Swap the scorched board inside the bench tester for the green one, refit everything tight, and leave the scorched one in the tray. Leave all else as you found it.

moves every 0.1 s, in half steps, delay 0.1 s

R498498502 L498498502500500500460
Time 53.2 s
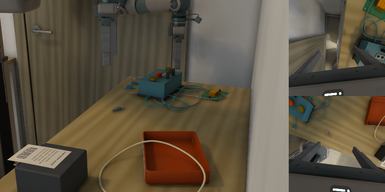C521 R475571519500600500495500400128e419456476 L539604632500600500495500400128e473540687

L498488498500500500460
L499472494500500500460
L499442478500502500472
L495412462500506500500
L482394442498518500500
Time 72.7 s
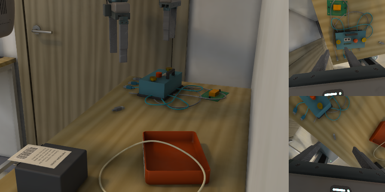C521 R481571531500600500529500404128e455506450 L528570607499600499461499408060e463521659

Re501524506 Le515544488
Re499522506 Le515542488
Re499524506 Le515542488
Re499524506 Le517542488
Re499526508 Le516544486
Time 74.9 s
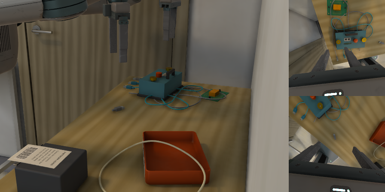C521 R480571531500600500529500404128e454517451 L528570607499600499461499408060e468537656

Le491464507
Le493464505
Le493468505
Le494468503
Le491468505
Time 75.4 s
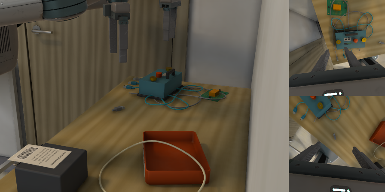C521 R480571531500600500529500404128e453517452 L528570607499600500461499408060e465530658

Le492468503
Le494466501
Le494468501
Le496468499
Le494466499
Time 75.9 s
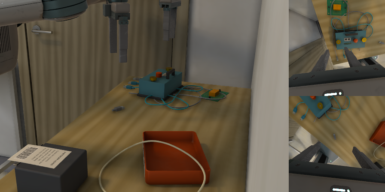C521 R480571531500600500529500404128e453517452 L528570607499600500461499408060e463523659

Le494468499
Le494464497
Le494464497
hold
hold
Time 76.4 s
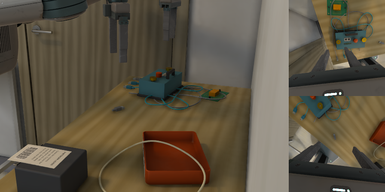C521 R480571531500600500529500404128e453517452 L528570607499600499461499408060e461516659

hold
hold
R511504507507494495460 L492506487500510500476e503496496
R527510519517490492460 L487514476500520500500e507498493
R544518530526484486460 L481526460500532500500e509496491
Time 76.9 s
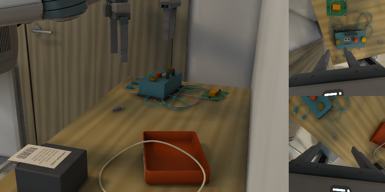C521 R482572532501600502531501405104e453517451 L527571607499600499458499409039e461514659

R555522537532480482460 L479532448500540500500e515504488
R562522542535478477460 L477536445500544498500e516504486
R564522544537476475460 L474538443500546500500
R565522546537476475460 L474538443500546500500
R565520546535476473484 L474536443500546500500
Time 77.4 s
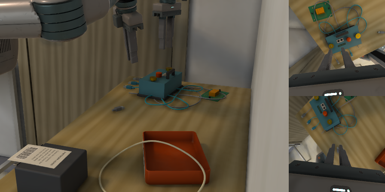C521 R494577540512596526546518413003e454528446 L523578596499600500434500425036e463514657

R565520546535478471500 L474538443500546498500
R565520546534480469500 L474538443500546498500
R561520546534480469500 L475540445500546500500
R559522547532480470500 L477540449498546500500
R557530551527484474500 L483542462498540500500e519504479
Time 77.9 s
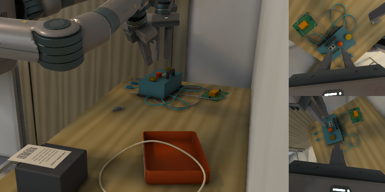C521 R508581550524583551564526427000e453543443 L519587584500600501413500452036e468515653

R554538559519490479500 L489540475498534500500e514506486
R552552574512494486500 L492528489500522500500
R547562585
R536560576
R524546557
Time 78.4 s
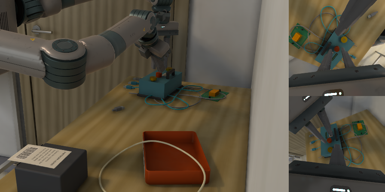C521 R519590563528573562571527435000e453556451 L517593580500600500405500469036e470516651

R512524531
R504508512
hold
hold
R496498501
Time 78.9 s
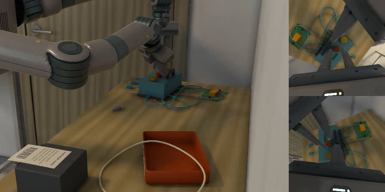C521 R522596570529573562571527435000e454559460 L517593580500600500405500469036e470516651

hold
hold
hold
R495498495 L497496494
hold
hold
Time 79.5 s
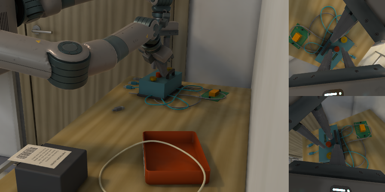C521 R522597570529573562571527435000e454559460 L517593580500600500405500469036e470516651

hold
hold
R498508502 L496514501
R499518504 L496530503
R501524504 L496544503
R500524502 L499544504
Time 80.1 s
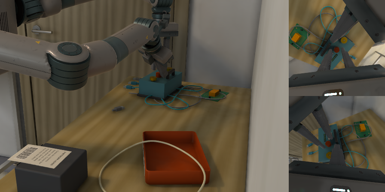C521 R522598570529573562571527435000e453560460 L517595580500600500405500469036e471517650

R498520500e499506504 L498530502
R496516499
R496514499
hold
L500498500500500500464
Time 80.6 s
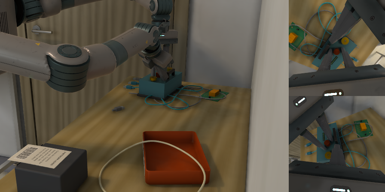C521 R522601571530572562571526435000e453561460 L517601580500600500405500469036e471519651

hold
L498498498
L498498498
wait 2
L498490498
L498482498
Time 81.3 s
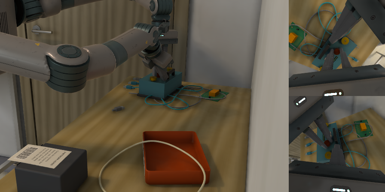C521 R522601571530572563572527435000e453561460 L517601580500600500405500469023e471520651

L498474498
L498470500
L498472500
L500476500
L498482498
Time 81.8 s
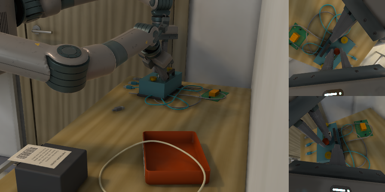C521 R522601571530572563572527435000e453561460 L517597580500600500405500469023e471518651

hold
hold
L500498500
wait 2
R493500493
R490482483
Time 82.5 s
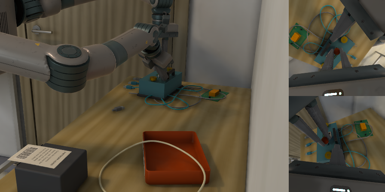C521 R522601571530572563572527435000e453561460 L517595580500600500405500469023e470518651

R479454462494500503500
R470426439493500505500
R458418415489500506500
R450434396485500508540 L495494495
R446462380481500509540e488454413 L494486487
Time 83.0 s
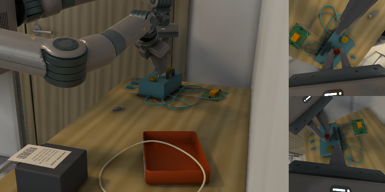C521 R518590560528576559571525434000e453555452 L517595580500600500405500469023e470518651

R443482372481500511526e482462408 L492478469
R444494366479500511500 L485476431
R442500364479498511500 L476482398e547468429
R444500364479498511500 L471502373e559472410
R444502364479500511500 L470522367e561478399
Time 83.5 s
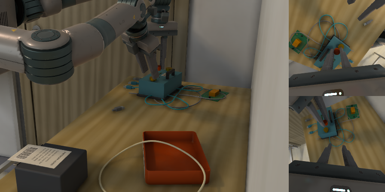C521 R508587537524584549569521431042e449547432 L515592571500600500405500469023e475514645

R444500364479500511500 L473550372
R444500366479500511500 L474570380
R442500366479498511500 L475584386
R442502366479498511500 L475588390
R442500364479500511500e450474424 L480588408500500498500e544538403
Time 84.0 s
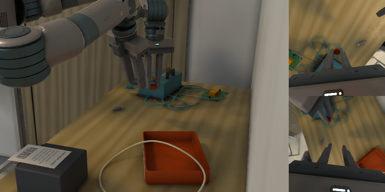C521 R495587506517592535568515428042e441543413 L510604543499600501405500469023e487514624

R444500364479500511500e448472426 L483584430e534538421
R444498364479500511500 L489566459
R442500366479500511500 L493546481
R444498366479500511500 L497524494
R442498366479500511500
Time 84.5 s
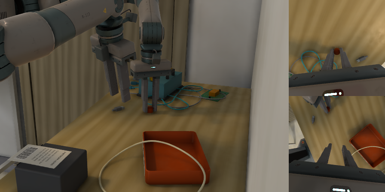C521 R484588477510597521567509426042e429538397 L508619531500600501405500469023e494521609

R444498366479500511500
R444500366479500511500e436480446 Le501504496
R446498368479500511500
R449498376481500511500
R459498401485500508500
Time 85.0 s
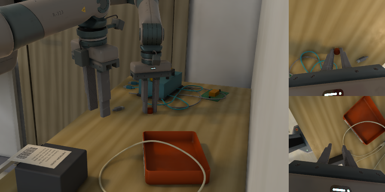C521 R474588452504600508567503425042e415534384 L507619531500600501405500469023e494521609

R470498427489500506500
R483498460
R492498483
hold
R498498500498500502500
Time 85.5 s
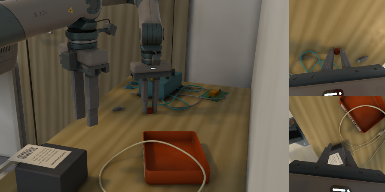C521 R468587437500600501567500425042e408533378 L507619531500600501405500469023e494521609

hold
hold
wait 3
R500500502
hold
hold
